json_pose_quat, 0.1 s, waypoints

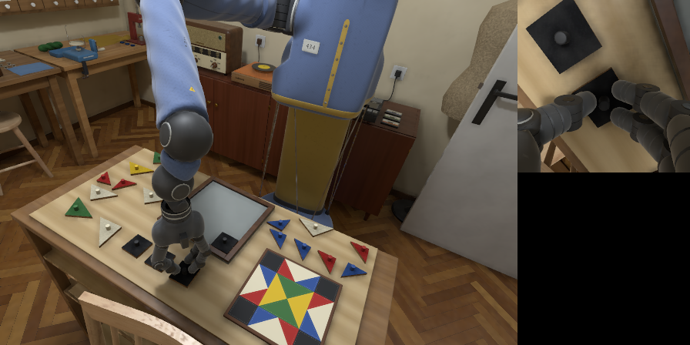R 939 -102 45, 0 0 -100, -78 63 0, 14, tips 0 -19 177, 15 17 178, -15 18 178. Base. Camera 1279 177 663, -76 -25 -60, -38 92 9
{"arm": {"position": [0.939, -0.102, 0.045], "rotation": [0.000, -0.429, 0.903, 0.002], "gripper": 0.014, "thumb": [0.000, -0.019, 0.177], "index": [0.015, 0.017, 0.178], "middle": [-0.015, 0.018, 0.178]}, "base": [0.000, 0.000, 0.000]}

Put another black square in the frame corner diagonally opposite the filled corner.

{"arm": {"position": [0.938, -0.102, 0.041], "rotation": [0.001, -0.430, 0.903, 0.002], "gripper": 0.007, "thumb": [0.000, -0.015, 0.177], "index": [0.015, 0.013, 0.178], "middle": [-0.015, 0.015, 0.178]}, "base": [0.000, 0.001, 0.000]}
